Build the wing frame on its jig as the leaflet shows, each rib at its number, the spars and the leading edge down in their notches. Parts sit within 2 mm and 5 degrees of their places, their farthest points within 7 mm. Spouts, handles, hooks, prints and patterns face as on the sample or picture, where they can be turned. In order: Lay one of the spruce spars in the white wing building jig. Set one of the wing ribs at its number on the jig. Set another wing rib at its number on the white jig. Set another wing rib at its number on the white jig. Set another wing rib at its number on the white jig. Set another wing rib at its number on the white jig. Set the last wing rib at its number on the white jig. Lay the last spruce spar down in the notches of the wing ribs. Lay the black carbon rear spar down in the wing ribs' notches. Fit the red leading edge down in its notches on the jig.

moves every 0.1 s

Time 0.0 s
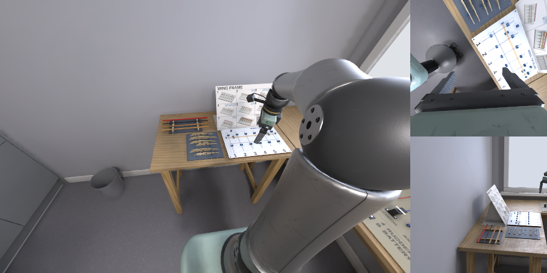C543 R562606370492599513534490594110e541525279

hold
B505500500
B517500500
B527500500
B529500500
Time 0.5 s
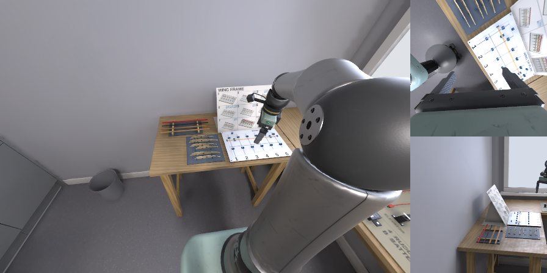C543 R563607370492599513534490594110e541525277

B518500500
hold
hold
hold
hold
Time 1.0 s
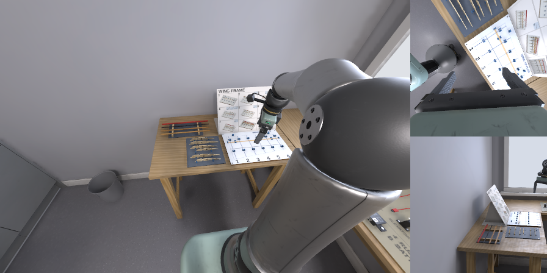C543 R563606370492599513534490594110e541525279

hold
hold
R496500504500498501500
R487500513499495503500
R475501523497491505500
R464502531497487508500e508508534
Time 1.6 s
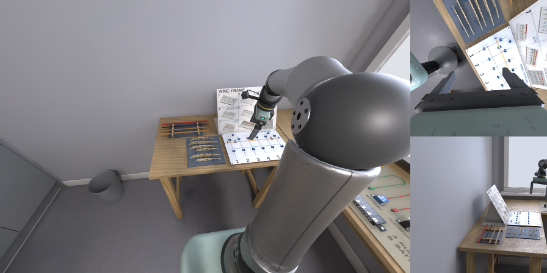C543 R554607378485599509524495597110e542526285

R455502536497484512500e512511539
R451500536498483515500e514514542
R450498533498482516500e515516540
R455496527499484516500e515517536
R464495521500487515500e513516529
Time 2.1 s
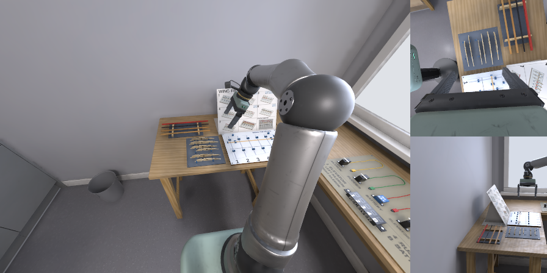C543 R529606395458591496493501600110e549534307

R475495514500491512500
R487496507500495507500
hold
hold
R500500500
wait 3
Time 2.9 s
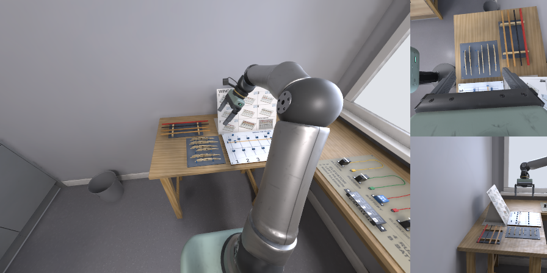C543 R524605398451587493487500599110e552537313

hold
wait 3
R498501501500500500460
R494503502500500500460
R485508506500500500460
R476514510500500500460
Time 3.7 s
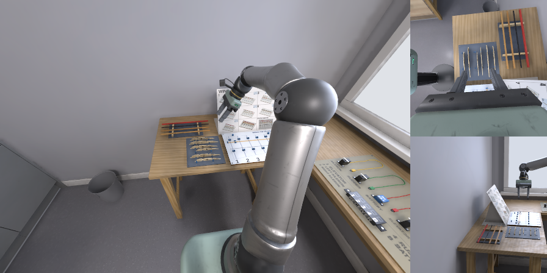C543 R519607400451587493487500599039e551538314

R466519514500500501471
R459522516
R456525518
R456525518
R456525519
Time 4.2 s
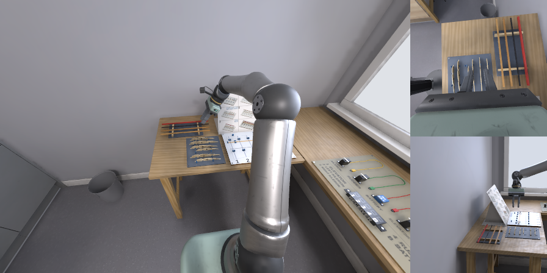C543 R496620409450586493487501599024e544545326

R455524519
R455525518
R456525518501501501500
R456525519
R456524518
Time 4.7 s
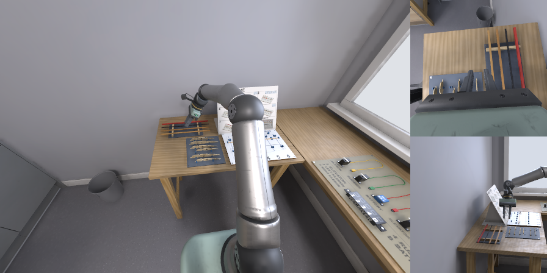C543 R471634419449586493487500599024e532558339

R456524518
R457523518
R463520515
R472516511
R484509507
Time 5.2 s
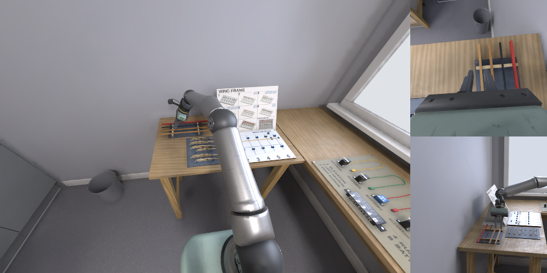C543 R452645427449586493487500599024e518576349

R492505504500500501500
hold
hold
R500499500
hold
hold
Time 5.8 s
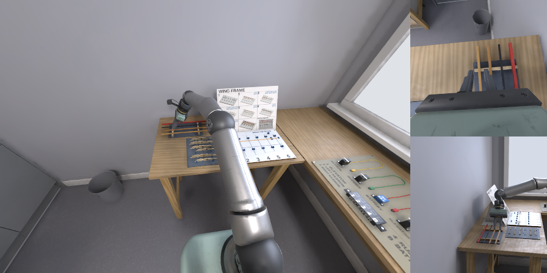C543 R451645427449586493487500599024e517579350

hold
R500503500
R500507500500500501500
R500514500500500503500
R500521500500500504500e509508506
R499523500e508510506
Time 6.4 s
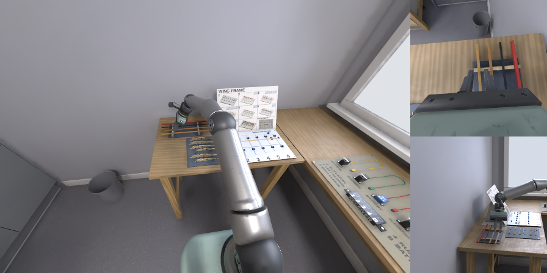C543 R450651428446584493487499599024e519580351

R499521500500500501500e503510506
R500514500e501506503
R501509500e500504502
R500504500e499502501
hold
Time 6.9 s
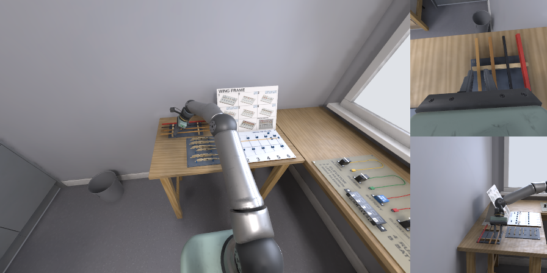C543 R450658428445583493487499599024e520584353

hold
R500499500500500500476
hold
R500500500
hold
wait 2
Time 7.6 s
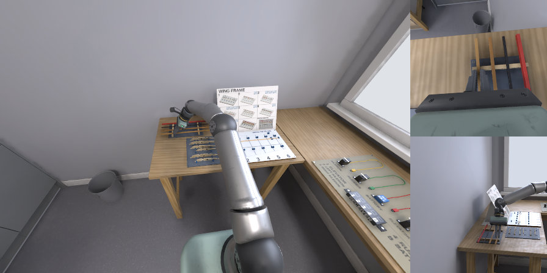C543 R450658428445583493487499599007e520584353

R500498500
R500494500
R501483500
R503473499
R512466498
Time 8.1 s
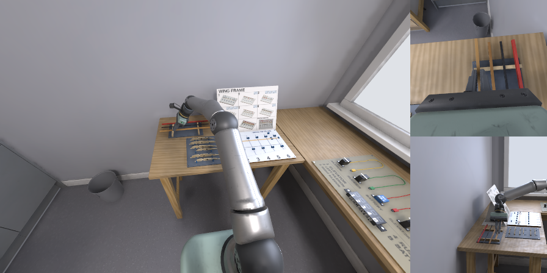C543 R451649427445583494487499599007e520580351

R524466496
R538477494
R548490493
R552497493
R553499492
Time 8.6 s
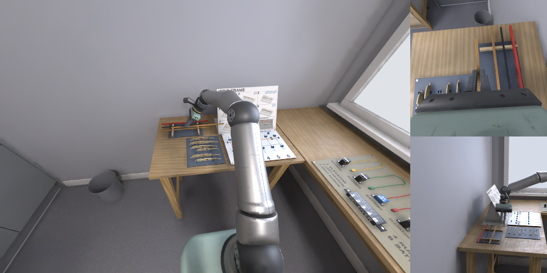C543 R475641424445583494487499599007e533567346

R553500492
R553500492
R552500492
R553500492
R553500493e528495492
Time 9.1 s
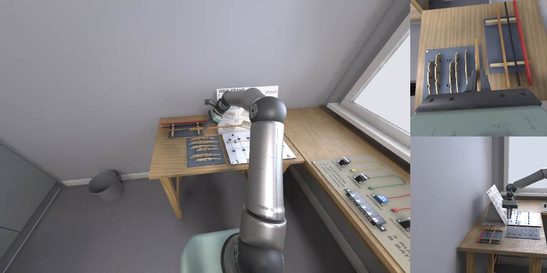C543 R505641419445583494487499599007e549560340

R553500493
R553500492
R553501492
R553500492
R553500492
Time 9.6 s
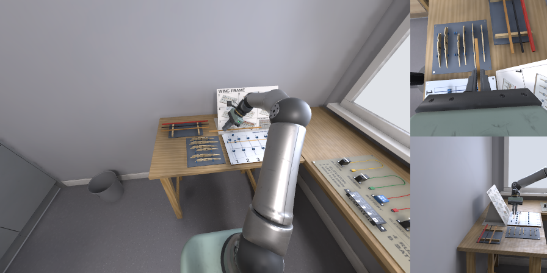C543 R534641415445583493487499599007e562559335

R553501492
R552504493
R547513494
R541523494
R530527495
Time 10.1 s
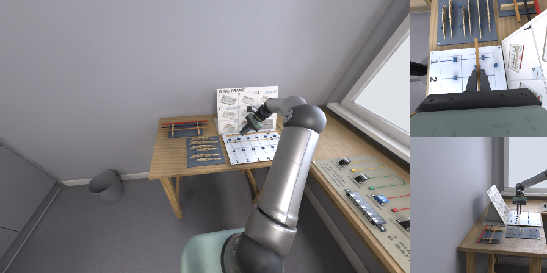C543 R560648411445583493487500599007e574563334

R518526497
R508518499
R504509500
R502503500
hold
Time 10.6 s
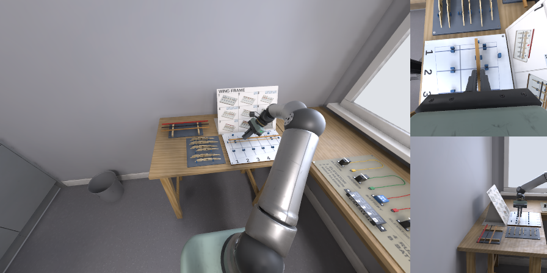C543 R564655411445583493487499599007e577567336

hold
R499500500
hold
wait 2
R500502500
R500504500e504503500
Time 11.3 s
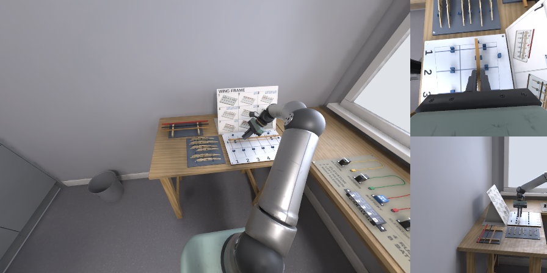C543 R564655411445583493487499599007e577567336

R499508501
R499511501499501500500
R499511501
R500510501500500500500
R500507501
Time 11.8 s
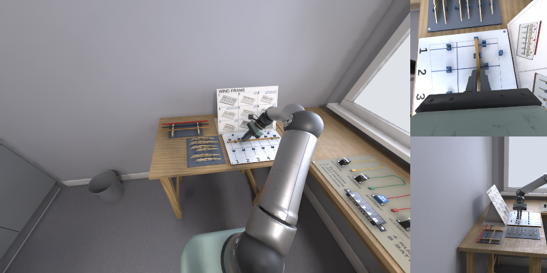C543 R563660412445583493488500599007e578570337

R499504500
R500502500
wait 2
R500501500
R500500500500500500517
hold
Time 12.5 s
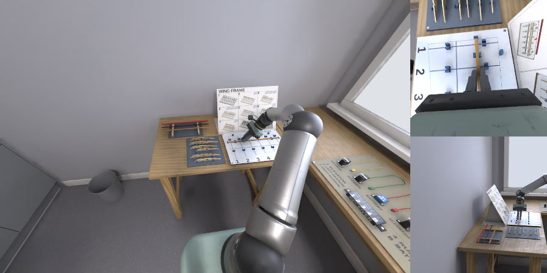C543 R563661412445583493487500599021e578571337

hold
hold
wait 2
R500498500
R500494500
R500486500
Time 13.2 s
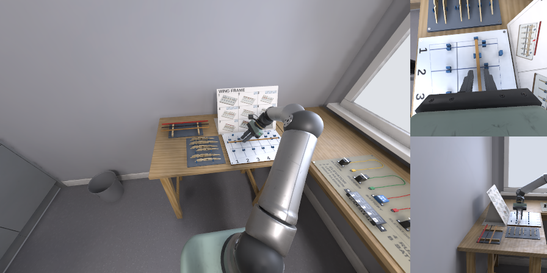C543 R563659412445583493487500599024e578570337

R498478500
R493473500500500499500
R485472499500500498500
R472480498
R459490498500500499500
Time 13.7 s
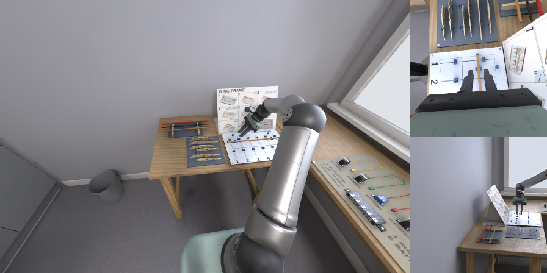C543 R556647411446584493488500599024e572562334

R452497498
R450500497500499499500
R451501497
R450501497e483492499
R450502497e483494500
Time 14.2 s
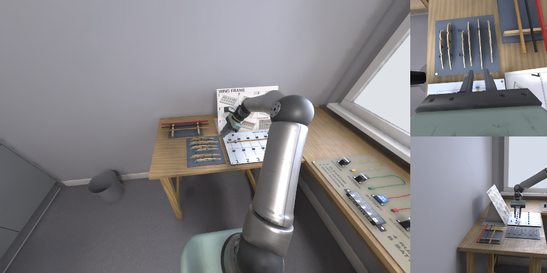C543 R526646409448585493487500599024e561556333

R450502497501500499500e480494501
R451504497
R454505497500500499500
R463507499500500498500
R472508499
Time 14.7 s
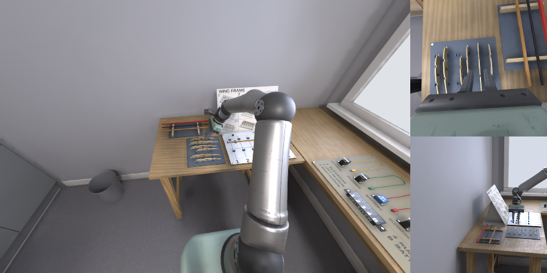C543 R502649408450586493487500599024e550554335

R484506499
R493503499
R498501500
R499500500
hold
hold
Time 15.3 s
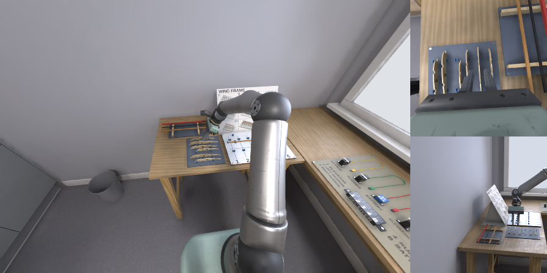C543 R499651408450586493487500599024e548555336

hold
R500502500
R498506500
R496513500500501499500
R495518500
R494519500
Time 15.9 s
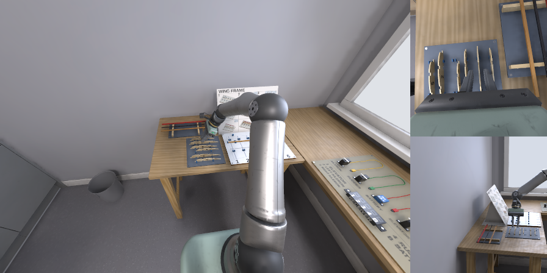C543 R497656408451587494488500599024e547557338

R495518500
R497514500
R499508500
hold
hold
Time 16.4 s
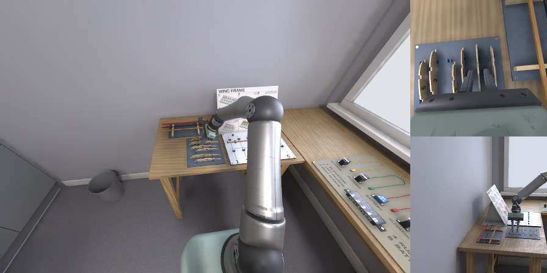C543 R496662408451587494488500599024e546560340

R500500500500500500476
hold
hold
hold
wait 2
R500497500
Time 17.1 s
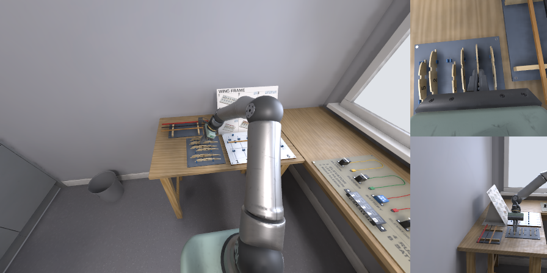C543 R496662408451587494488500599002e546560340

R500494500
R500486500
R500479500
R500473500500504500500
R501470501500509500500
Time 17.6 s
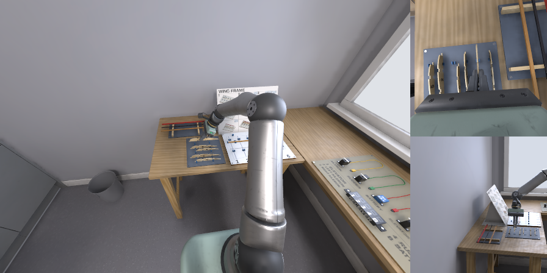C543 R496653408450587495490500600002e546555336

R505469501500513500500
R509473500500516500500
R513482500500517500500
R517492500500518500500e506486483
R520498500500518500500e507489484
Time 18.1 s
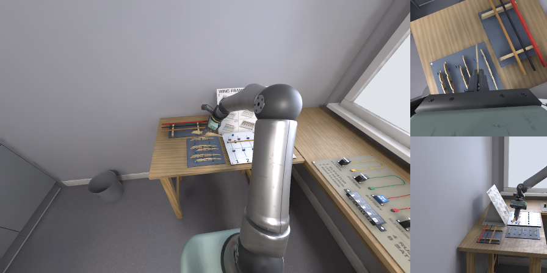C543 R502641408451587510520500598002e546545325

R521499499500518500500
R520500499500518500500
R521500499500518500500
R521500499500518500500
R521500498500518500500
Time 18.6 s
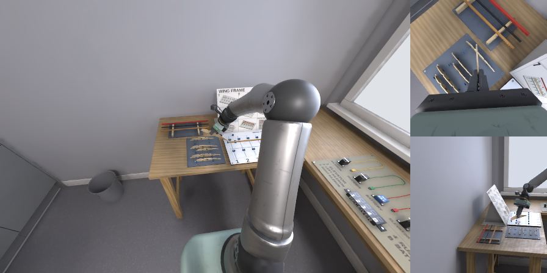C543 R513641407457587526553500585002e547539317

R521500498500518500500
R521500499500518499500
R521501498500518499500
R521500498501519500500
R522500498500519500500
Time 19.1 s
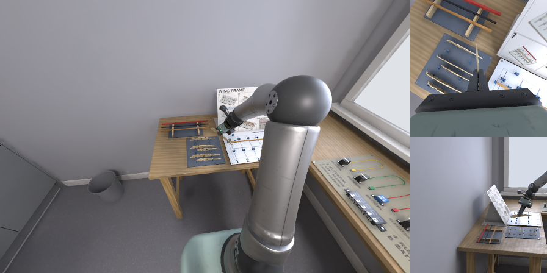C543 R525641406470586540579500561002e545535311

R522500498500518500500
R521500498500518500500
R522501498500518500500
R523508497500518500500
R523515497500517499500
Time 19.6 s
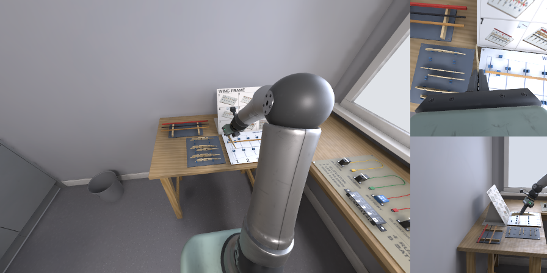C543 R537642405485586548595500530002e542533308

R520520497500514499500
R516521498500511500500
R512516499500507500500
R505508500500503500500
R501503500
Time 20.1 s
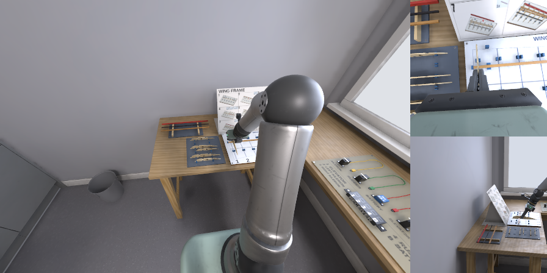C543 R545651404494586550599500513002e542536312

hold
hold
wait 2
R500502500
R500505500
R499510501
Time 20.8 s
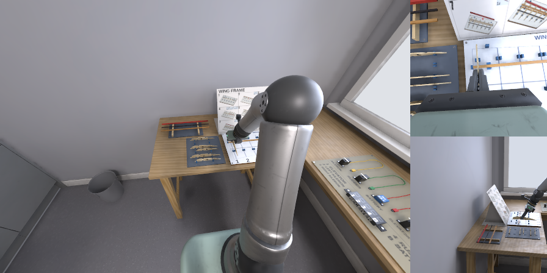C543 R545653404494586550599500513002e543536313

R499514501
R499515501
R499513500
R499511500
R500510500
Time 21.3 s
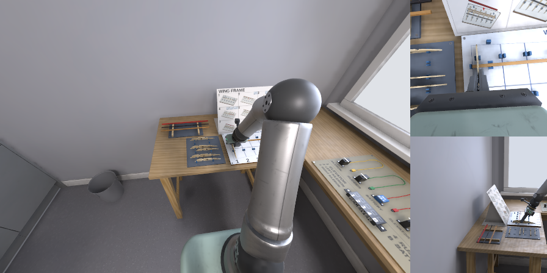C543 R544660405494586550599500513002e546539317

R500507500
R500505500
R500505500
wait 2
R500503500
R500501500499500500522
